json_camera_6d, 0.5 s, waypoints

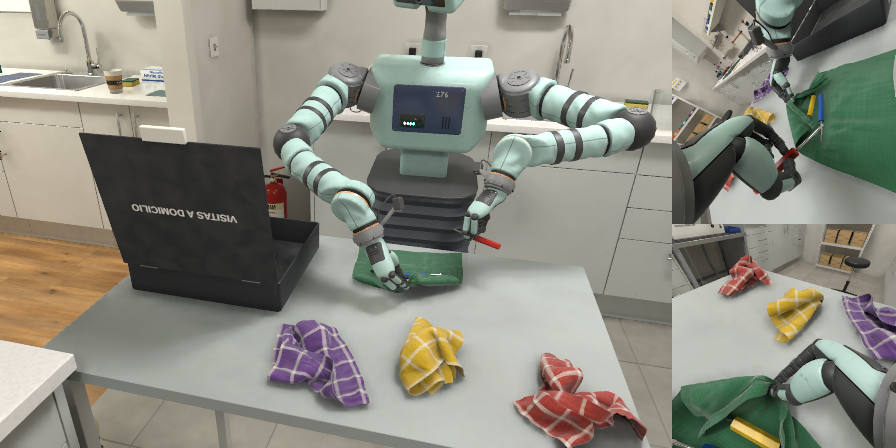R 142 126 1053, 59 61 52, -7 69 -72, 0, tips 12 32 105, 14 43 105, 5 38 53. L 300 34 1112, -1 90 43, 69 -31 66, 3, tips 16 -27 90, 16 -48 92, 5 -38 54. Base. Camera 598, 1 -90 -43
{"right": {"position": [0.142, 0.126, 1.053], "rotation": [0.802, -0.392, -0.450, -0.070, 0.686, -0.724], "gripper": 0.000, "thumb": [0.012, 0.032, 0.105], "index": [0.014, 0.043, 0.105], "middle": [0.005, 0.038, 0.053]}, "left": {"position": [0.300, 0.034, 1.112], "rotation": [-0.723, -0.304, 0.620, 0.691, -0.305, 0.656], "gripper": 0.003, "thumb": [0.016, -0.027, 0.090], "index": [0.016, -0.048, 0.092], "middle": [0.005, -0.038, 0.054]}, "base": [0.000, 0.000, 0.000]}

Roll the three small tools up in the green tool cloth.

{"right": {"position": [0.140, 0.139, 1.053], "rotation": [0.803, -0.392, -0.449, -0.070, 0.686, -0.724], "gripper": 0.000, "thumb": [0.014, 0.046, 0.100], "index": [0.016, 0.027, 0.099], "middle": [0.005, 0.038, 0.053]}, "left": {"position": [0.300, 0.034, 1.113], "rotation": [-0.729, -0.300, 0.615, 0.685, -0.309, 0.660], "gripper": 0.000, "thumb": [0.015, -0.031, 0.089], "index": [0.017, -0.043, 0.090], "middle": [0.005, -0.038, 0.054]}, "base": [0.000, 0.000, 0.000]}
